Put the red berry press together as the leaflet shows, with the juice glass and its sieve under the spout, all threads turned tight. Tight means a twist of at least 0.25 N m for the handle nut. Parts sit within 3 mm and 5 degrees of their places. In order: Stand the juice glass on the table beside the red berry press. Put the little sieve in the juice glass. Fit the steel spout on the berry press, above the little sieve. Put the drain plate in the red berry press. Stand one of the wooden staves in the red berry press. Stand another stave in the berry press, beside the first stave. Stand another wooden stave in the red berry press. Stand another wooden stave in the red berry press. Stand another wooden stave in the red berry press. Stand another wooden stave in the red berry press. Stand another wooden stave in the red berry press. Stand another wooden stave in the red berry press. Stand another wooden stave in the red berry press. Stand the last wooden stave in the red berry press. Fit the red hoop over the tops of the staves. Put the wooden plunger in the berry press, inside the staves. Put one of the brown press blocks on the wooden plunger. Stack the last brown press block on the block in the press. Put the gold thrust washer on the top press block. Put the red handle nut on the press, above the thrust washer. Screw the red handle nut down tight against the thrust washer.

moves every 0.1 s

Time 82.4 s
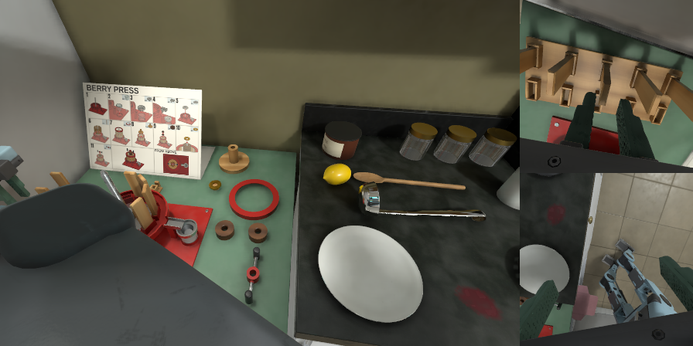C543 R597542251500600500528500404110e627523191 L350618352500600500506500600024e368524289 E533543

L499507498
L498515498499499501500
L499518499
L500516499
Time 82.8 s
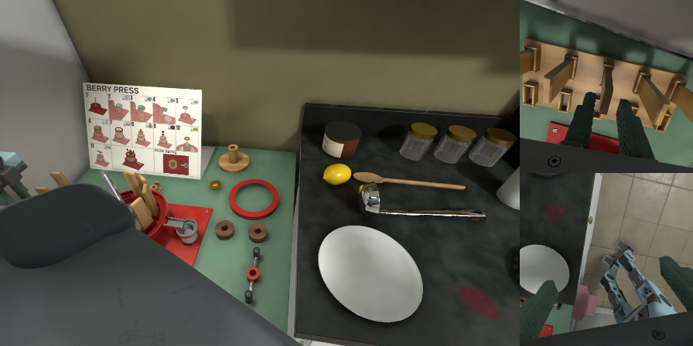C543 R597542251500600500528500404110e627523191 L349624352500600499505501600024e368526291 E533543

L500509500
hold
hold
L500500500500500500476
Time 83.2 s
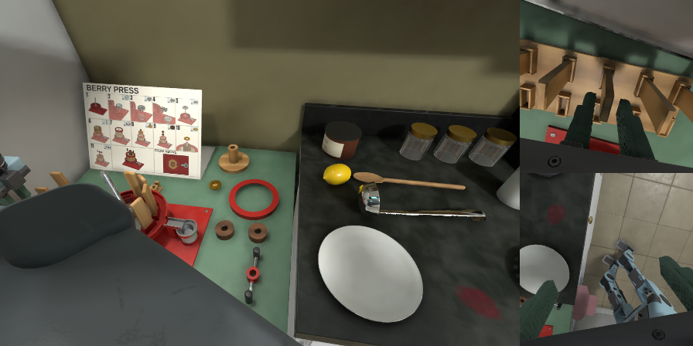C543 R597542251500600500528500404110e627523191 L349626352500600499505501600024e368527291 E533543

hold
hold
hold
hold
hold
